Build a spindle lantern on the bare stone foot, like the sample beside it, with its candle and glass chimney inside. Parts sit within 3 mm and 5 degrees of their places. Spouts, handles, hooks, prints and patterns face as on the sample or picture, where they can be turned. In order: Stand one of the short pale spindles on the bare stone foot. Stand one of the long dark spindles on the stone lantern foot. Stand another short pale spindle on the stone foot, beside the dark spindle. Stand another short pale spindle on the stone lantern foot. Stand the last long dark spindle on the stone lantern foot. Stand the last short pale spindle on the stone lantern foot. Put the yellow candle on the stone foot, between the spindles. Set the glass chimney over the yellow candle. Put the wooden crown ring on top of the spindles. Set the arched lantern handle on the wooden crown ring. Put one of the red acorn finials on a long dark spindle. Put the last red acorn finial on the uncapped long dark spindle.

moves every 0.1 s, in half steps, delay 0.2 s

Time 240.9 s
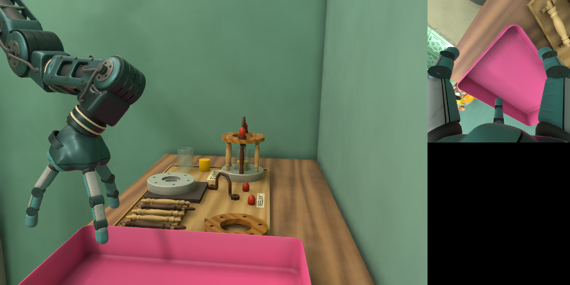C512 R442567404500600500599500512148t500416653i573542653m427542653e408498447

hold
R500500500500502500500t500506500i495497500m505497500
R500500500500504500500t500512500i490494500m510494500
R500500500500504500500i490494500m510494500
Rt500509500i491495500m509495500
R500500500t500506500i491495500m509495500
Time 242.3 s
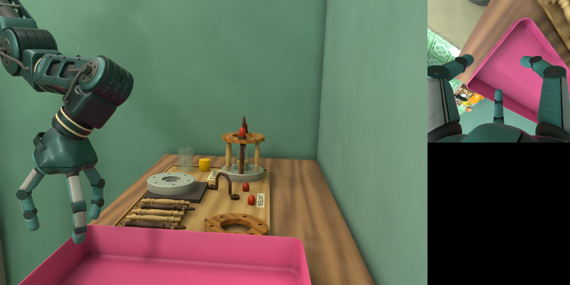C512 R435567395500600500600500501087t500443653i543525653m457525653e405498440

Rt500508500i489494500m511494500 B501500432
R498500499t500511500i489494500m511494500 B501500434
Rt500512500i489493500m511493500 B501500440
Rt500512500i490494500m510494500 B501500449
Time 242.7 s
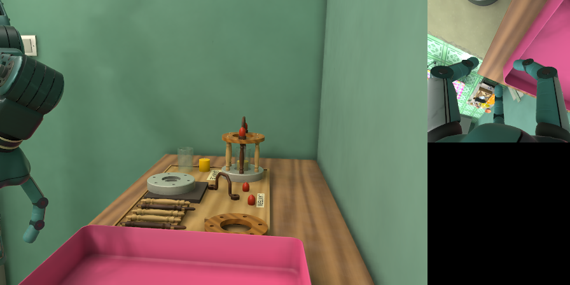C512 R414567376500600500598500480062t500453653i531518653m469518653e395497426

Rt500513499i495497499m505497499 B501500463
Rt500513499i496498499m504498499 B501500479
R503500503t500502499i496498499m504498499 B503500492
R505498503500498500500t500507497i486492494m514492494 B514500494
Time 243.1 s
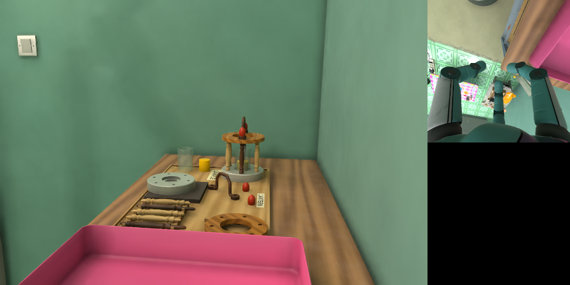C512 R401567368500600500595500468038t500469652i522513652m478513652e387497420

Rt500503500i499500500m501500500 B529500488
Rt500503501 B541499482
Rt500501502 B544499480
Rt500501500i499500500m501500500 B538499484
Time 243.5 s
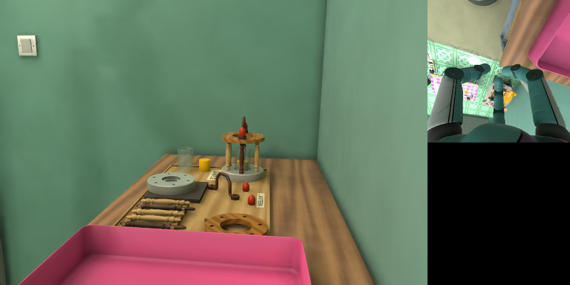C512 R407567363501600500594499466027t500474652i517510651m483510651e396498415

Rt500510496i487493494m513493494 B523500491
Rt500501500i499500500m501500500
Rt500500501i504502502m496502502
hold
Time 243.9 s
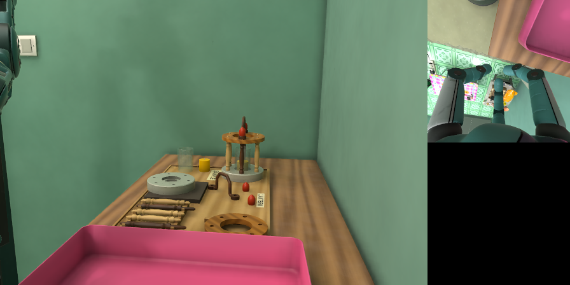C512 R416568356499600501593501463016t500480650i512507649m488507649e404497410

Ri505503502
hold
hold
hold
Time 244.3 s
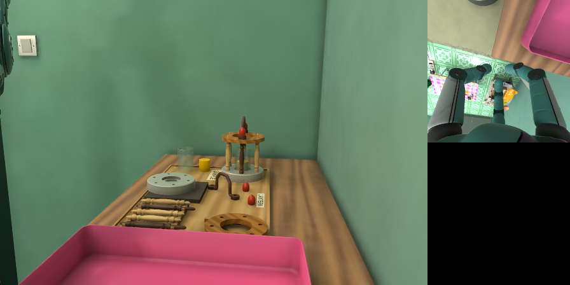C512 R414567357500600500593500463030t500476652i520512653m480511653e404498410

R495498503
hold
hold
R518500494494502498500
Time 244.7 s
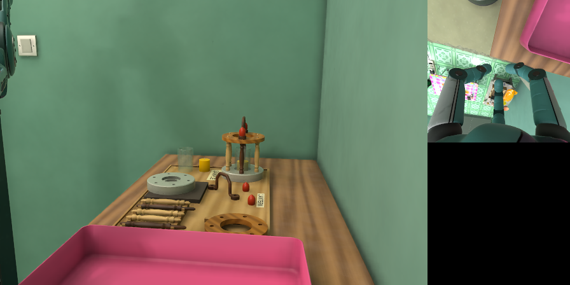C512 R414567357500600500593500463030t500476652i520512653m480512653e404498410

R539498492489506495500
R563496496484512490500
R581494500479516486500
R594496512476520481500
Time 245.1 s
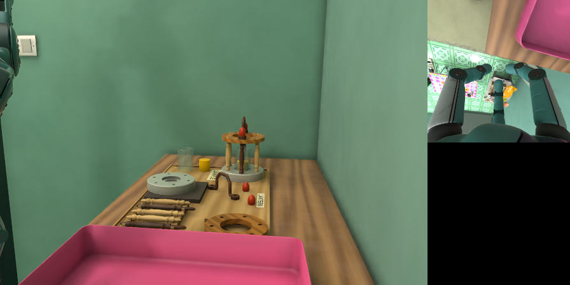C512 R422567356504600492591493459030t500476652i520512653m480512653e406498411

R601498524476522479500
R600502538480524480500
R595502548485526479500
R591502557489526479500
